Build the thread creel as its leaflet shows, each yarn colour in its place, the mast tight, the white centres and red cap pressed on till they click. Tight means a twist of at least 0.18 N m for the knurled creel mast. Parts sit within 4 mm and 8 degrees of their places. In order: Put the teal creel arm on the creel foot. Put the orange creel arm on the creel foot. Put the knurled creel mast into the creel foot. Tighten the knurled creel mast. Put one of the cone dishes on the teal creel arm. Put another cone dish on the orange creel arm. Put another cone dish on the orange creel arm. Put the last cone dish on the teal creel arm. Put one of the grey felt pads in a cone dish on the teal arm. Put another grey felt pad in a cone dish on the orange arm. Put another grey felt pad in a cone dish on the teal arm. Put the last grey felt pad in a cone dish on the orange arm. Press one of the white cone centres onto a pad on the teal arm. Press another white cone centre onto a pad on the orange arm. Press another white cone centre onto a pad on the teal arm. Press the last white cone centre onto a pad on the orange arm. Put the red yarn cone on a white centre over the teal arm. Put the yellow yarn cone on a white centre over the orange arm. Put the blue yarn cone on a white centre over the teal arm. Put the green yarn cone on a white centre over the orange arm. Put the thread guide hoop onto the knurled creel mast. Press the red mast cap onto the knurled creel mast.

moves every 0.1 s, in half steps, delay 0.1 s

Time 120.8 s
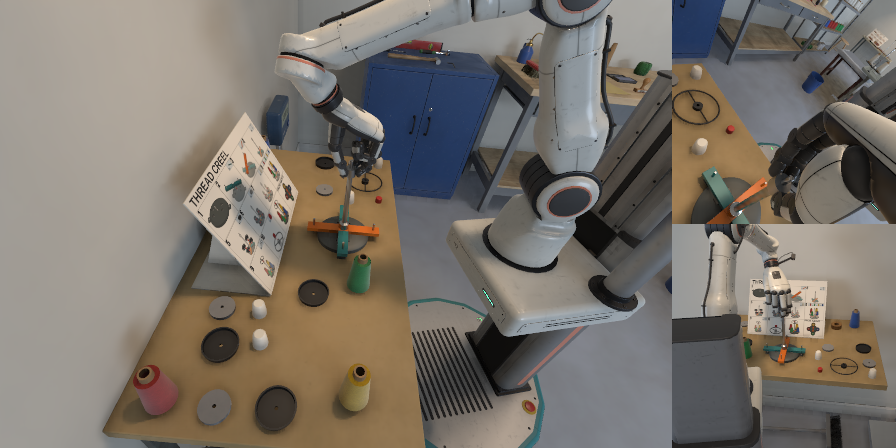C542 R513611425500600500592500538014t514549676i534583677m509586678r486558585l470558577e581509394

R502498499500524500500
R502498499500520500500t517527491m498484493r499501497l500501497
R502498499500496500500
Rt518527491r500502498l500500498
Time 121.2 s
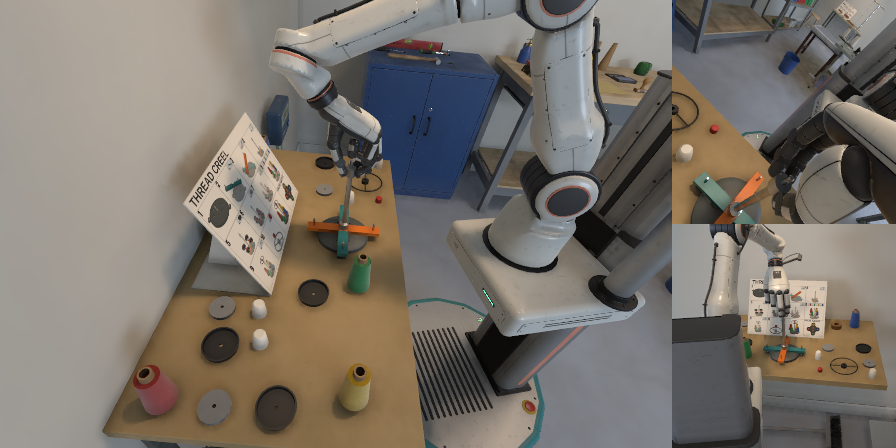C542 R513611425500600500598500518013t513550675i535582677m508586678r486559581l469559574e577511397

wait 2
Rt518527491i496489496r500501499
Rt512518495i498493498m500490496
R503500501t503504499i500498499m500498499r499500500
Rt500499500i500501500m500501500r500499500
R503502501t500499500i500502500m500501500
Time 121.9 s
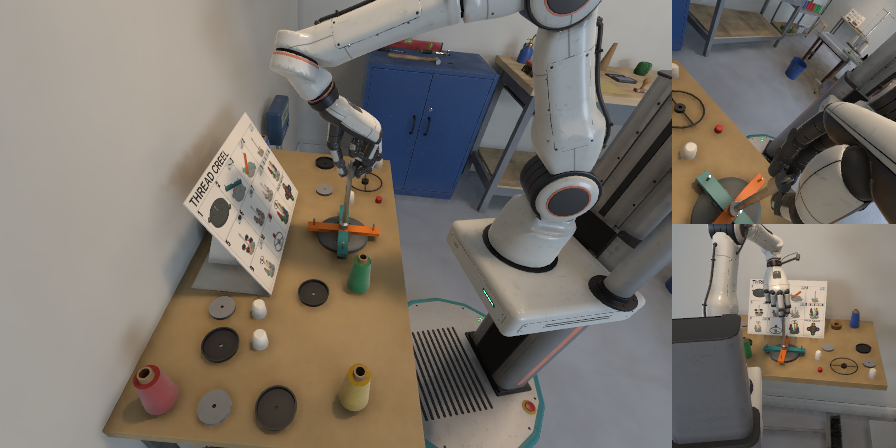C542 R513611425500600500597500524015t514549676i535583677m508586678r486560579l469559572e578511396

Rt501499500i500502500m500502500
Rt501498500i500502500m500503500
R503498501t503493500i500507500m500507500r500499502l500499502
R503494501t506486500i499513500m501511499r500499505l501497507
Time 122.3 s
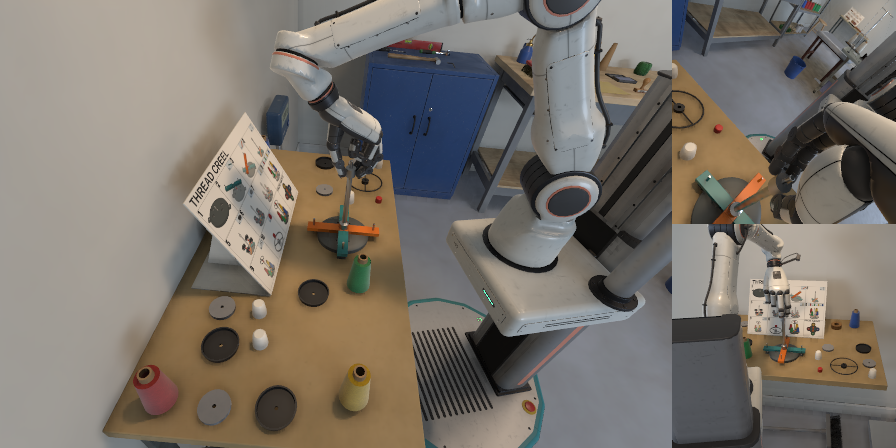C542 R513611425500600500597500523021t514546676i535587677m508589678r486559580l469559572e578511396

R502490499t505483501i499517501m501514500r500499505l501498505
R502482499t504483501i499518501m501516500r500499509l502497505
R503472501t502484500i500518500m500516500l501498504
R503464501t501485500i500516500m500515500r500499506l501498504
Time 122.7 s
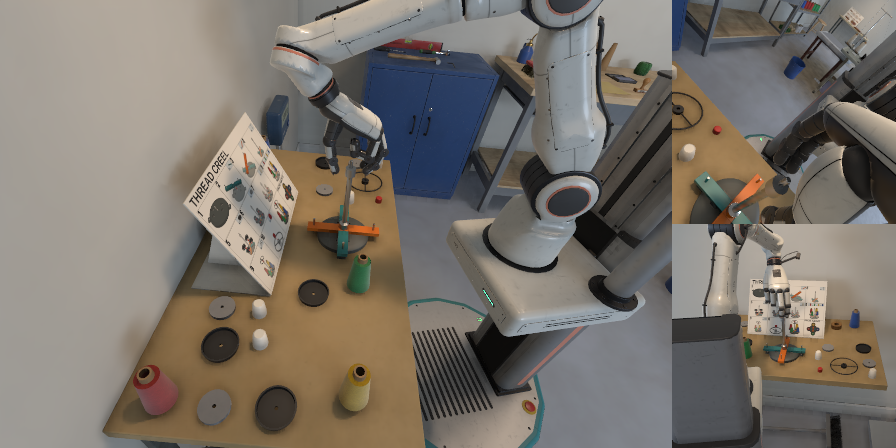C542 R513609425500600500597500523060t520526677i534608678m509608678r486557588l470555579e578510396

R501466497i500509500
R501478488r500500503l500501502
R502496477
R503516463500498500500l500501502
